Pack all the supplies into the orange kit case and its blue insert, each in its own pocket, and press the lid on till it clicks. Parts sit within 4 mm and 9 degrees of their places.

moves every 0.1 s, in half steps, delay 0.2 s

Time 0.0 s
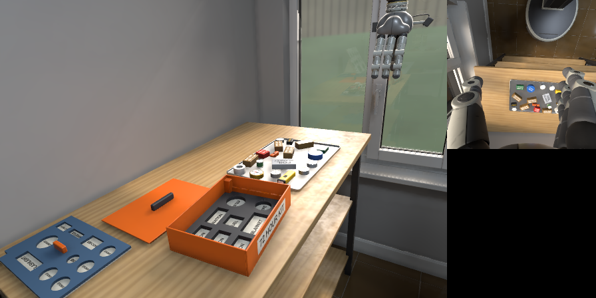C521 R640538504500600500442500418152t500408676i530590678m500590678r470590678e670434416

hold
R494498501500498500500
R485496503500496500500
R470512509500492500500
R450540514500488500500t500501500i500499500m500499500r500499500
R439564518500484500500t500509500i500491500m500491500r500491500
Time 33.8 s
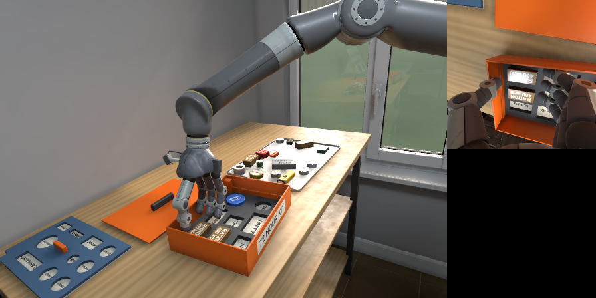C521 R476601408490598482547521586082t500446676i530550677m500551678r470549678e573494411

R548458567503510497500t500501500i500500501m500499500e536444535
R556486581503512497500
R561506587503514497500
R562510589503514497500
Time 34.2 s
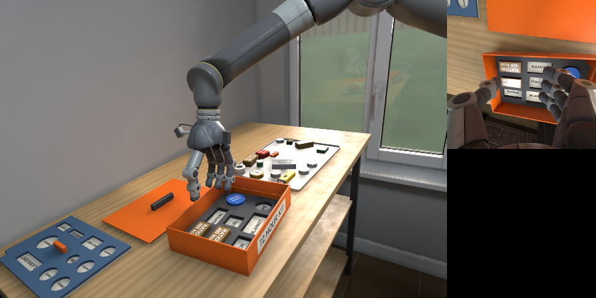C521 R486591422489598484553519583081t500447676i530551678m500551678r470550678e582481417

R563508587503514497500
R563508587503514497500
R562510589503514497500
R561508587504514495500
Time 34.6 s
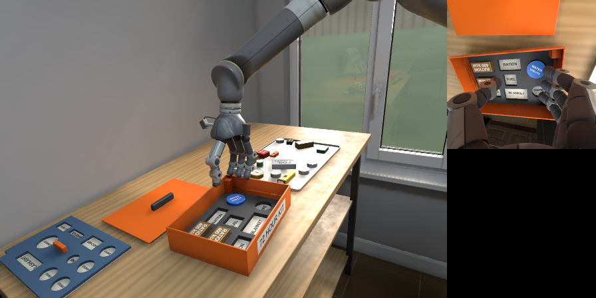C521 R500593442489599487562517576081t500447676i530550678m500551678r470550678e589475425

R562508586504514495500
R562508586503514497500e530490537
R562508589503514497500e530494537
R562510589503516497500e526496531
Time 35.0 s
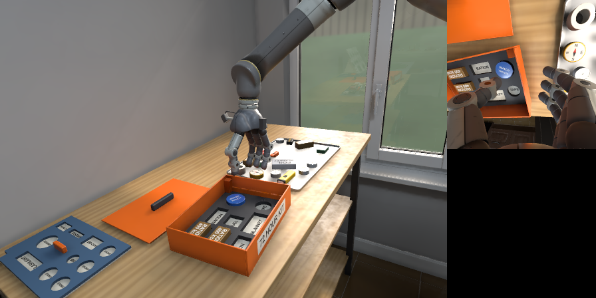C521 R514595461490599490571514569080t500447676i530550678m500551678r470550678e595472432

R560510585503516497500e525498530
R562510586503514497500e523500532
R563510587503514497500e523504532
R562508589504514495500e522508533
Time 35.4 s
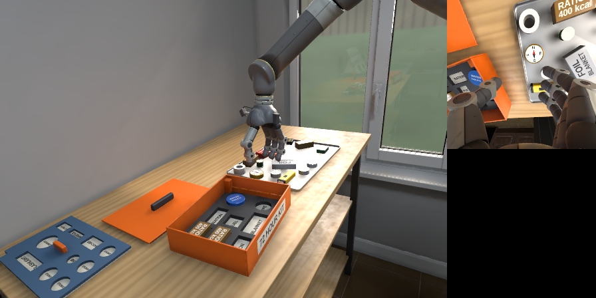C521 R529597480491599493579511561080t500447676i530550678m500551678r470550678e601471440

R561508587504514495500
R562508586503514497500
R562508586503514497500
R562510589503514497500
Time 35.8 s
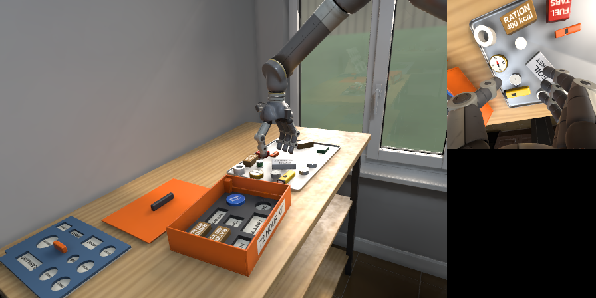C521 R543599500493600496585508552080t500447676i530550678m500551678r470550678e606473447

R561510587503514497500
R561508587503514497500
R562508586503514497500
R563510587503514497500
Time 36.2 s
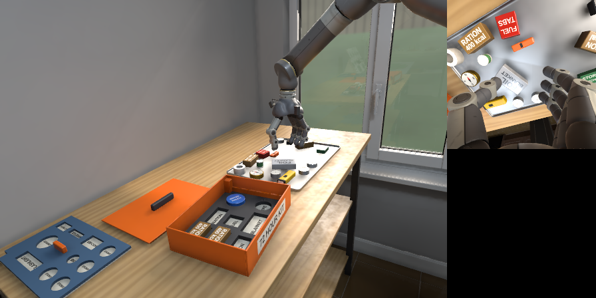C521 R557601519496600498590505543080t500447676i530550678m500551678r470550678e610479455

R561510587503514497500
R561512587503514497500e523546542
R556514581503514497500e524548540
R550514569503512497500
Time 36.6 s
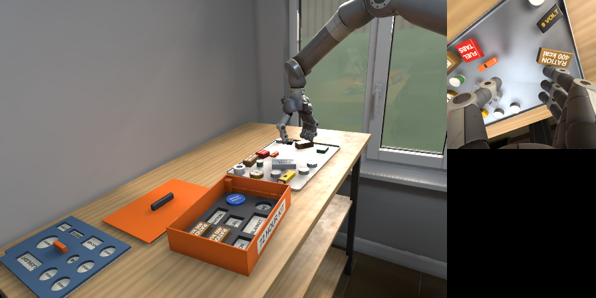C521 R571603539498600499595502532080t500447676i530550678m500551678r470550678e615488464

R537514553501508498500
R525514536501506498500
R514512521501504498500
R505506509
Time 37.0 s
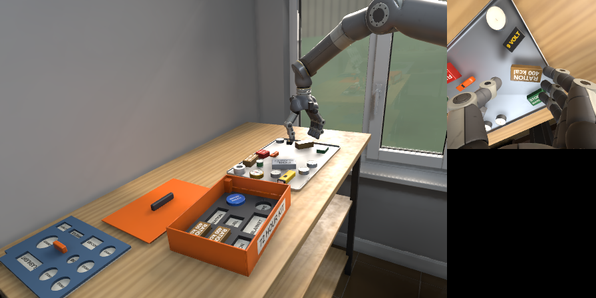C521 R580607551500600499597500525080t500447676i530550678m500551678r470550678e619497470

R502502501
hold
hold
hold
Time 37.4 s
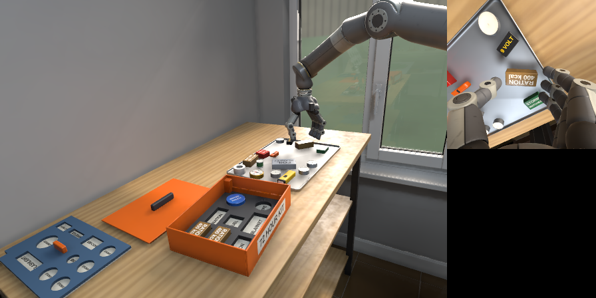C521 R581608552500600500597500525080t500447676i530550678m500551678r470550678e619499470

R501510498
R503520497
R501524498
R498520499
R500512500
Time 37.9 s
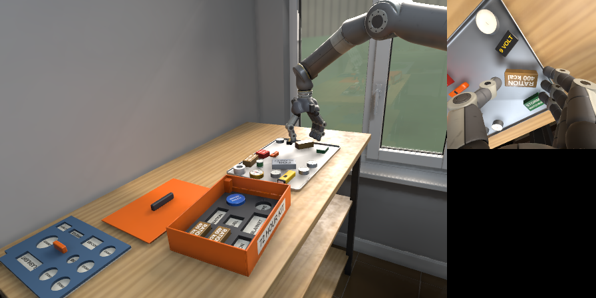C521 R581611552500600500597500525080t500447676i530550678m500551678r470550678e619500471

hold
R500500500
hold
hold
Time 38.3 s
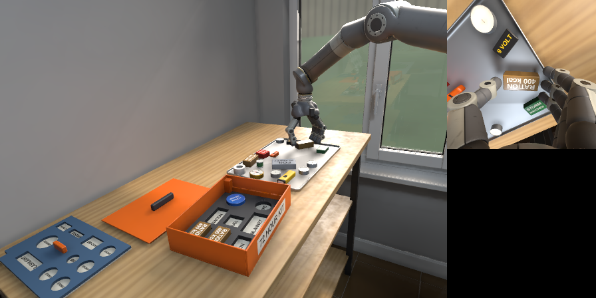C521 R581613552500600500597500525080t500447676i530550678m500551678r470550678e618501471

Rt500505500i500495500m500495500r500495501
R500502500
Rt500505500m500495500
Rt500504500m500498500r500498500
Rt500508499i500497499m500496499r500497499
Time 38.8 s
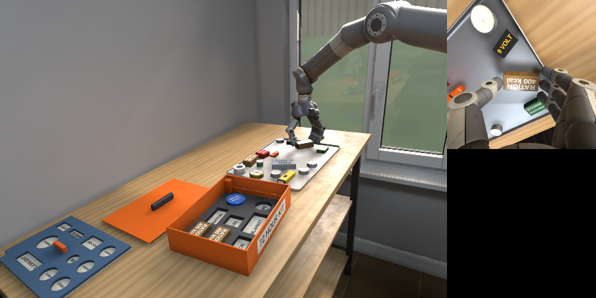C521 R581613552500600500597500525073t500451676i530546678m500547678r470546678e618501471

R501498498t500509498i500496499m500495499r500496499
R498486493t500507499i500498500r500498500
R491474482500498500500i500497500r500497500
R478466457500494503500t500503500i500499500m500494500r500499500
R467466430500490503500t500502500
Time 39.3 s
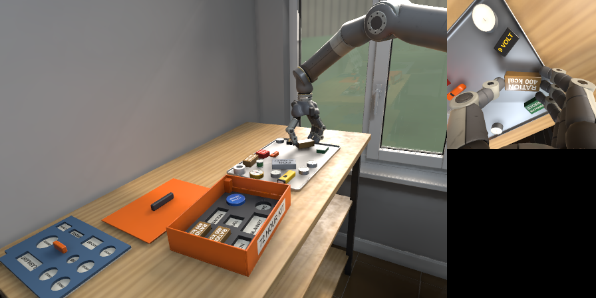C521 R580610550500600500597500525071t500454675i530543678m500548678r470542678e618498470

R459470413499486502500t500501500i500501500m500495500r500501500
R454478404497486503500t500501500
R453484403497486503500t500501500r500502500
R454484404497486503500t500501500i500501500m500496500e492452462
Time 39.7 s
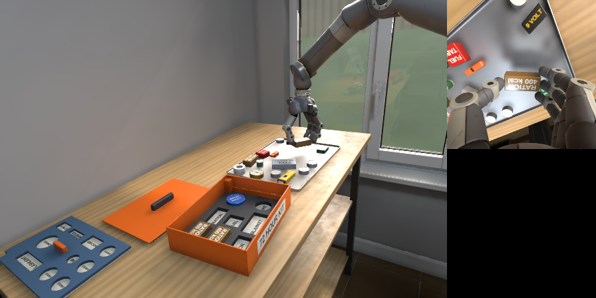C521 R571604532497600500594503534072t500453676i530542678m500548678r470542678e615482461

R454486404497486503500e493458464
R453486405496486502500t500501500i500501500e490462461
R453486405496486502500e487466462
R453488403497486503500e489468460
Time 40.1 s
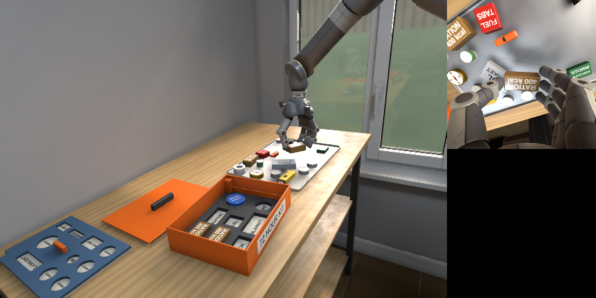C521 R560601511495600498589505544072t500452676i530543678m500548678r470543678e613472451

R454488404497486503500e489472460
R454486404497486503500e487476462
R454486404497486503500e489478463
R454488404496486502500e488480464
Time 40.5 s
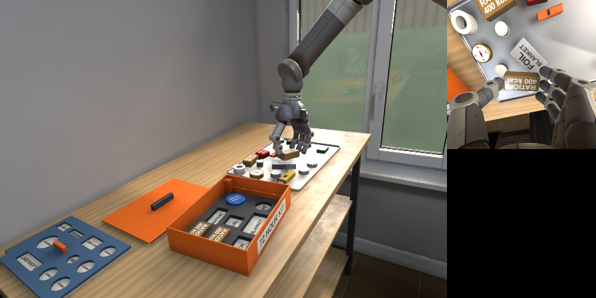C521 R549599489493600496584508554072t500452676i530543678m500547678r470543678e610465442

R454488404496486502500e485484465
R453486405497486503500e488486464
R454486404497486503500
R454486404496486502500
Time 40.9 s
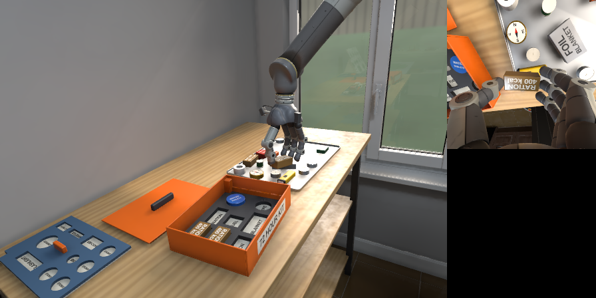C521 R539596468491599493577511562072t500452676i530543678m500547678r470543678e607461434

R453488405496486502500
R453490405497486503500
R454488404497486503500
R454486404496486502500
